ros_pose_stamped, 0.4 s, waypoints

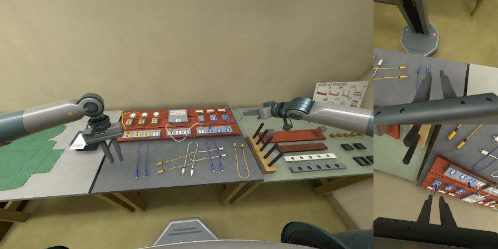R 651 -399 209, 70 26 -67, -33 94 2, 21. L 433 289 171, -30 -3 -95, -29 95 6, 26. Base. Camera 135 -7 686, 68 -5 -73, -8 -100 0
right_pose: {position: {x: 0.6508, y: -0.3988, z: 0.2091}, orientation: {x: -0.149, y: 0.901, z: 0.077, w: 0.400}}
right_gripper: {position: 0.0206}
left_pose: {position: {x: 0.4329, y: 0.2891, z: 0.1712}, orientation: {x: 0.151, y: -0.977, z: -0.008, w: 0.151}}
left_gripper: {position: 0.0256}
base: {forward: 0.0000, left: 0.0000, turn_left: 0.000}

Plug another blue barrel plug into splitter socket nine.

right_pose: {position: {x: 0.6507, y: -0.3992, z: 0.2091}, orientation: {x: -0.150, y: 0.901, z: 0.077, w: 0.400}}
left_pose: {position: {x: 0.4329, y: 0.2465, z: 0.0464}, orientation: {x: 0.044, y: -0.923, z: 0.020, w: 0.382}}
base: {forward: 0.0000, left: -0.0001, turn_left: 0.000}
